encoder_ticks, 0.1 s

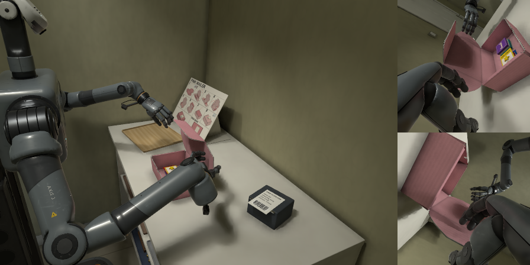R joints 3 40 4 109 111 -61 -149, 580 -206 165, 87 47 -15, -48 88 -2, 50, tips 17 13 124, 27 80 125, 6 80 124, -16 80 121. L joints 3 58 -7 128 77 -50 -44, 537 202 169, 48 -13 -87, -27 92 -29, 50, tips 17 -14 124, 27 -80 125, 6 -80 125, -16 -80 121. Torso joints 632. Base. Camera 180 -947 681, 39 82 -42, 91 -42 3
2081,2502,2089,3285,3313,1359,358,50,17,13,124,27,80,125,6,80,124,-16,80,121,2084,2711,1974,3509,2920,1484,1551,50,17,-14,124,27,-80,125,6,-80,125,-16,-80,121,632,0,0,2048

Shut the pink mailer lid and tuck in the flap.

2081,2502,2089,3285,3313,1359,358,50,17,13,124,27,79,125,6,80,125,-16,80,121,2077,2696,1963,3506,2930,1525,1430,50,17,-13,123,26,-80,125,6,-81,125,-16,-80,121,632,0,0,2048
